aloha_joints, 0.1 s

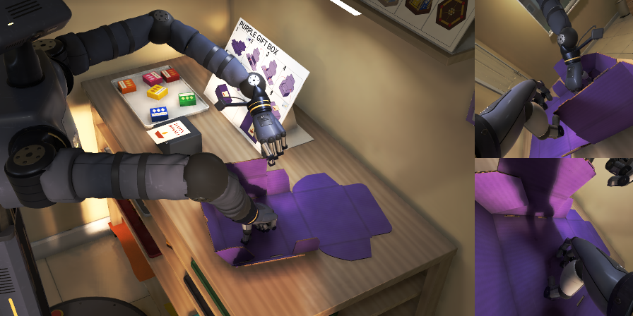R joints 98 20 -144 94 20 -16 97, 544 -76 -1, 1 0 -100, 74 67 1, 28, tips 15 17 107, 16 77 107, 7 43 74, -10 40 66, -21 39 60. L joints 92 29 -115 73 -18 38 89, 605 35 145, 14 -31 -94, -1 95 -32, 20, tips 16 -22 106, 17 -72 107, 6 -44 71, -10 -40 63, -21 -39 57. Torso joints 706. Base. Camera 264 -1206 1178, 16 77 -62, 98 -20 0
[1.604, 0.513, -2.002, 1.270, -0.322, 0.659, 1.555, 0.21, 0.016, -0.022, 0.106, 0.017, -0.072, 0.107, 0.006, -0.044, 0.071, -0.010, -0.040, 0.063, -0.021, -0.039, 0.057, 1.706, 0.350, -2.521, 1.640, 0.341, -0.271, 1.691, 0.29, 0.015, 0.017, 0.107, 0.016, 0.077, 0.107, 0.007, 0.043, 0.074, -0.010, 0.040, 0.066, -0.021, 0.039, 0.060, 0.706, 0.000, 0.000, 0.000]

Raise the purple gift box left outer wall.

[1.584, 0.468, -2.041, 1.122, -0.381, 0.691, 1.506, 0.18, 0.016, -0.025, 0.106, 0.017, -0.069, 0.106, 0.006, -0.044, 0.071, -0.010, -0.041, 0.063, -0.021, -0.040, 0.056, 1.660, 0.345, -2.520, 1.596, 0.326, -0.249, 1.684, 0.33, 0.013, 0.016, 0.109, 0.015, 0.080, 0.111, 0.007, 0.043, 0.074, -0.010, 0.040, 0.066, -0.021, 0.039, 0.059, 0.705, 0.000, 0.000, 0.000]
